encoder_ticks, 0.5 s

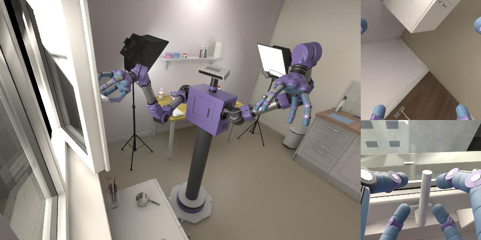R joints 69 -15 88 26 -94 -112, 826 -89 725, 96 22 -19, -29 65 -70, 61, tips 0 -40 179, 40 4 178, 1 40 178, -39 0 179. L joints 38 134 92 -95 127 -154, 324 564 759, 43 8 -90, -26 -94 -21, 195, tips 0 110 179, 110 0 179, 0 -110 179, -110 0 179. Camera 1110 734 1065, -63 -60 -50, -73 68 11
2837,1876,3048,2347,976,777,61,0,-40,179,40,4,178,1,40,178,-39,0,179,2480,3574,3090,962,3492,298,195,0,110,179,110,0,179,0,-110,179,-110,0,179

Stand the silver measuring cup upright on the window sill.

2810,1867,3170,2399,847,831,70,0,-45,179,45,0,178,0,44,179,-46,0,179,2480,3574,3090,962,3492,298,195,0,110,179,110,0,179,0,-110,179,-110,0,179
